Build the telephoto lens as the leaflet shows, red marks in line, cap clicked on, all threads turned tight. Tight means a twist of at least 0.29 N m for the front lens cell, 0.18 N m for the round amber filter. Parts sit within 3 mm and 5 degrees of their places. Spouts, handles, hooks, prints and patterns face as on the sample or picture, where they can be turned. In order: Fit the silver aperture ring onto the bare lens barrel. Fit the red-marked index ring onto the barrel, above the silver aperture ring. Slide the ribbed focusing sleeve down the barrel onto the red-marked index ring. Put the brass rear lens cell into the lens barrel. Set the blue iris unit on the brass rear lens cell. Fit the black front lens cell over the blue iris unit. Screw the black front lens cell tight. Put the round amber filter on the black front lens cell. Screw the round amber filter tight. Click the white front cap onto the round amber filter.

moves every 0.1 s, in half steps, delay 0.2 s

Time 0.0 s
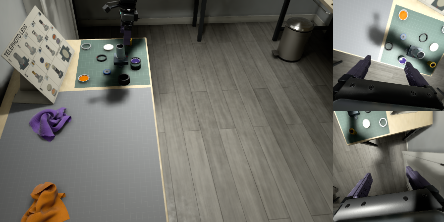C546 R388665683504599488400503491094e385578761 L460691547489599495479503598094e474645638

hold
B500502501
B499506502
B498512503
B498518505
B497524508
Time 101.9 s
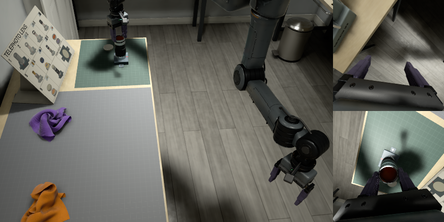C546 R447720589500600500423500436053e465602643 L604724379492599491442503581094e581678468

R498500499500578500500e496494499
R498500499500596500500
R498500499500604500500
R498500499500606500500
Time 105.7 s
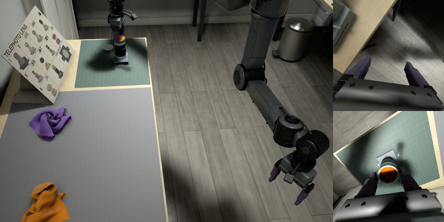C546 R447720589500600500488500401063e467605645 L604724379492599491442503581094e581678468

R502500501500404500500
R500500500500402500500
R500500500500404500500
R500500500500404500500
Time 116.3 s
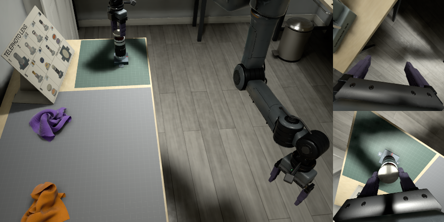C546 R447712590500600500570500429054e469602647 L604724379492599491442503581094e581677468

hold
hold
hold
hold
R499508502
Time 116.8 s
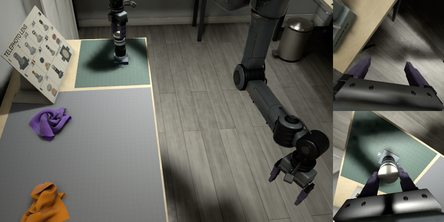C546 R447714589500600500570500429054e468602646 L604724379492599491442503581094e581678468

R501514503501500498500
R502512501
R500510500
R500512500
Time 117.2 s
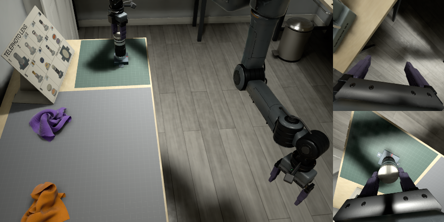C546 R447716590501600500570500429054e467602646 L604724379492599491442503581094e581678468

R500512500
R502516501
R502522501
R501526503
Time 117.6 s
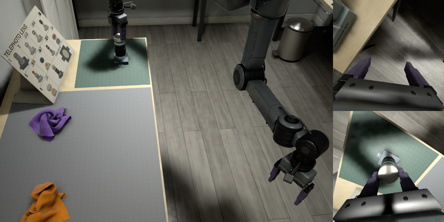C546 R447717589501600500571500429054e467603645 L604724379492599491442503581094e581677468

R501528503
hold
hold
hold
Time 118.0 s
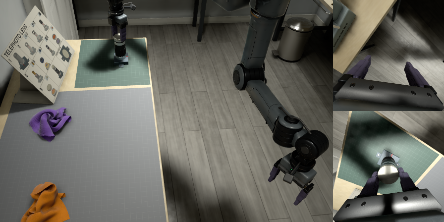C546 R447718589501600500571499429055e467603645 L604724379492599491442503581094e581677468

R501518503
R501512503
R501506503
R501500503
R501498503
hold
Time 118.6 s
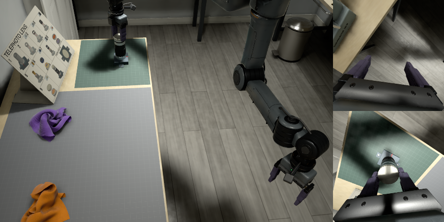C546 R447718589501600500571499429054e467603645 L604724379492599491442503581094e581678468

hold
R501500503502500501518
hold
hold
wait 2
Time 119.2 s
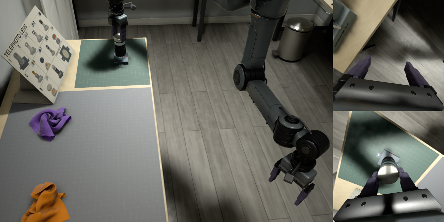C546 R447718589501600500571500429054e467603645 L604724379492599491442503581094e581678468

hold
hold
hold
hold
hold
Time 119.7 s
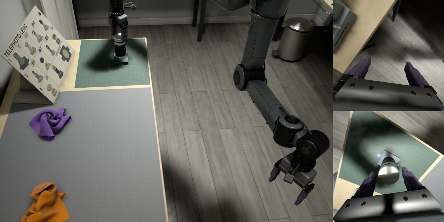C546 R447718590500600501571500429072e467603645 L604724379492599491442503581094e581678468

R500490500
R499478502
R500466515
R503458536
R508464561
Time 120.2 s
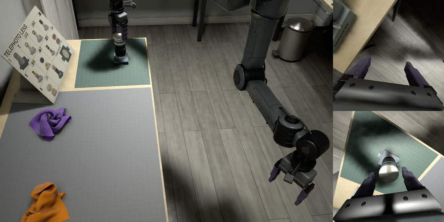C546 R447714590500600501571500429072e468602646 L604724379492599491442503581094e581678468

R508476581
R508484581
R506486569
R504490549499500502500
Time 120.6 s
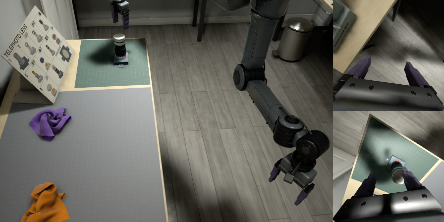C546 R448708602500600501571500429072e479596654 L604724379492599491442503581094e581678468

R503496529
R501498513
hold
R500500500
